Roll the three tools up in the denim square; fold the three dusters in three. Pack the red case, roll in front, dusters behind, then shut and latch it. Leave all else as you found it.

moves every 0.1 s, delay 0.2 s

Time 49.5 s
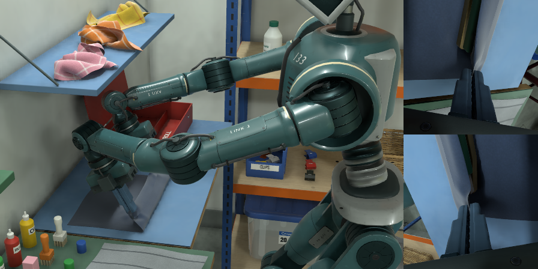C525 R465690600546589491413546516002e511629625 L458690546546588492587453484002e492631506

hold
L500500500500500499500
hold
hold
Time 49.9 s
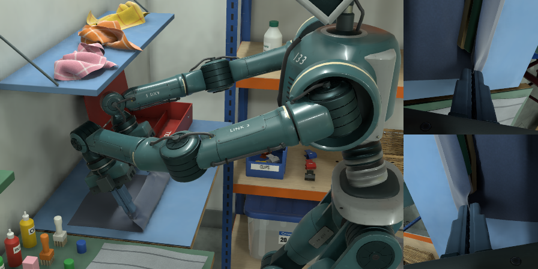C525 R465690600546588491413547516002e511629624 L458690546546589492587453484002e492631505

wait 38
R501500500 L501500500
R503500499 L503500499 B502500499
R505500499 L505500499 B505500499
R507501499 L508501499 B508501499
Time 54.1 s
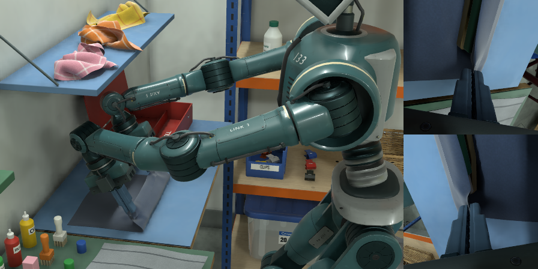C525 R466690600546588491413547516002e511629626 L458690546546588492587453484002e492631505

R510501498 L510501498 B510501499
R512500498 L512500497 B512501499
R513500498 L514500498 B514501499
R514500498 L514500498 B515502498
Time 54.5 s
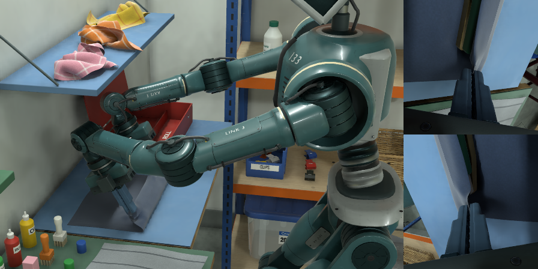C525 R466690600546588491413547517002e510632631 L458691546546588491587453484002e489632502

R513500498500499499500 L514500497 B514502498
R513500498 L513500497500499500500 B513501499
R512500498 L512500498 B511501499
R509500498 L509500499 B510501499
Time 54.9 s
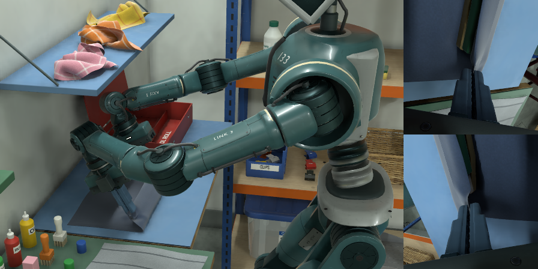C525 R465690600546588491413547517002e507635638 L458690546546588491587453483002e484634497

R507500498 L507500499 B507500499
R504500499 L504500499 B504500500
hold
R501499500
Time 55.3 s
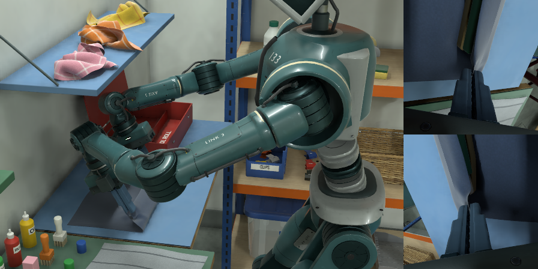C525 R465690600546588491413547517002e505637642 L458691546546588491587453484002e481636494

hold
hold
hold
R496501500500500498500 L496501500500500498500
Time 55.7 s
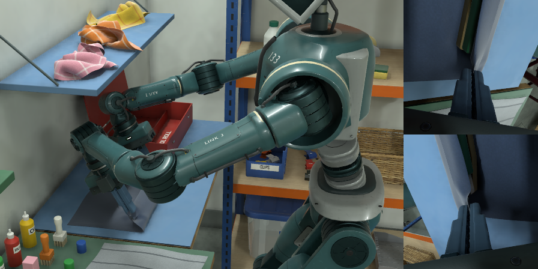C525 R465690600546588491413547516002e505637642 L458690546546588491587453484002e481636493

R492502501499500496500 L492501501499500496500e496494512
R491503501499499496500e491490484 L491502501498500495500e494492515
R492503501500499496500e491489485 L492502501499500496500e497492514
R493503501500500497500 L494502501499500497500e497494512
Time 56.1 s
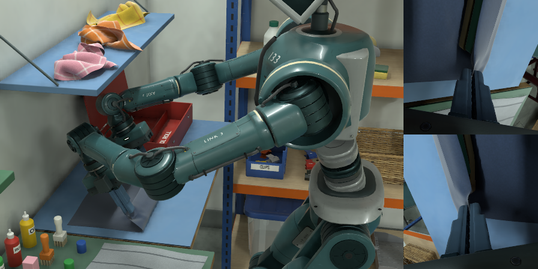C525 R464690600549587491415550516002e503636639 L456691546549587491585450484002e480635496

R495504500499500498500 L495503501e498496510
R496505501499500498500 L496504500500500498500e498496508
R496505501500500498500 L497504500500500498500e498497508
R497505501500500498500 L497505500499500498500
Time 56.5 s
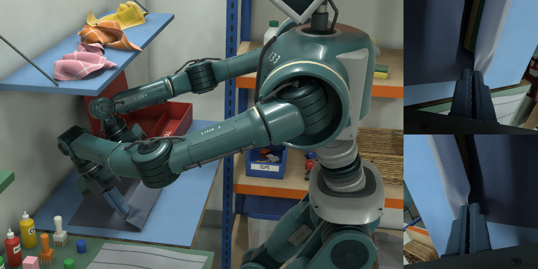C525 R461692600553584490417554515002e500633633 L453692547553584490583446485002e478632502

R498505500500500498500 L498505501499500498500
L499503500
hold
hold
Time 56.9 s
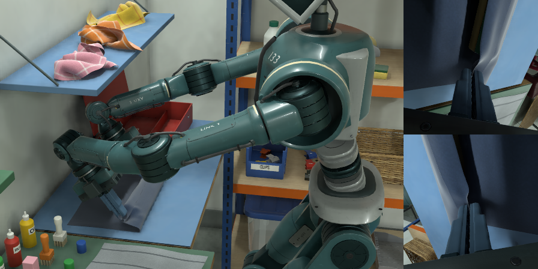C525 R460694601556582490419557515002e499632625 L452694547556582489581443485002e478632506

hold
hold
hold
hold
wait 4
